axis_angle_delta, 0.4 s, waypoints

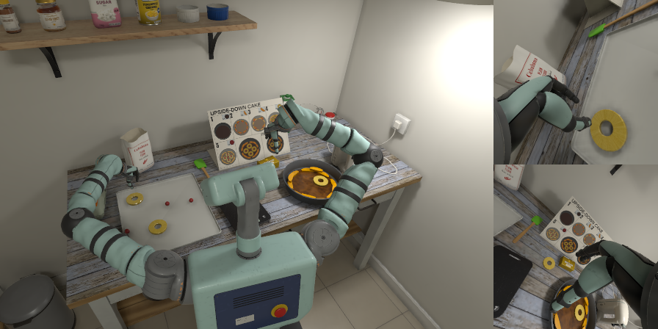R 470 -198 342, 0 0 -100, 100 0 0, 81, tips 13 -10 103, 18 89 104, 3 90 105. L 666 344 84, 0 0 -100, -89 45 0, 20, tips 13 -17 105, 13 -62 105, 5 -37 62. Base. Camera -374 156 964, 75 -23 -62, -27 -96 4

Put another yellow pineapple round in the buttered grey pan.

right position: 0.0 0.0 0.0; rotation: -1.00 0.05 0.01 0.1
left position: 0.1 0.0 -6.3; rotation: 0.69 -0.72 -0.04 0.4; gripper: 1.3; thumb: 0.0 -0.7 -0.1; index: 0.0 0.5 0.0; middle: 0.0 0.0 -0.1
base: 0.0 0.0 0.0
